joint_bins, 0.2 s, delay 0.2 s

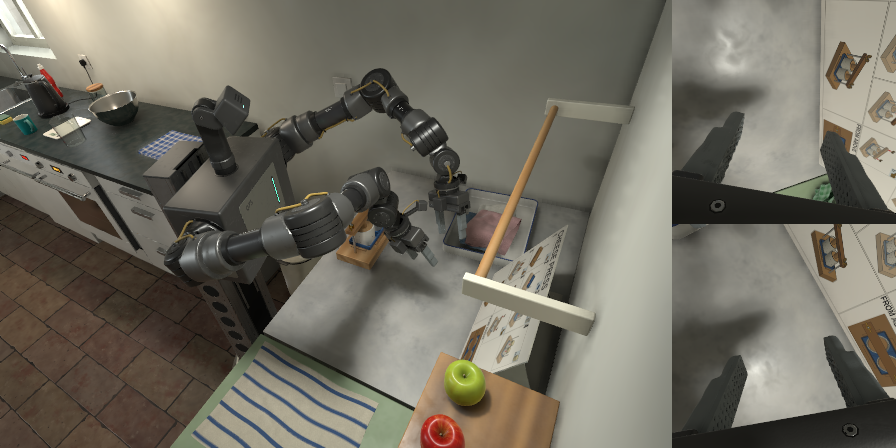R joints 115 2 -109 97 -66 -5 -55, 586 2 185, 45 10 -89, 78 -52 34, 66. L joints 116 18 -122 81 -45 27 37, 651 108 196, 17 -34 -92, 78 -52 34, 66. Torso joints 671. Base. Camera 712 -769 1026, -32 68 -66, 94 31 -14

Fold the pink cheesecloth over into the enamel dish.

done
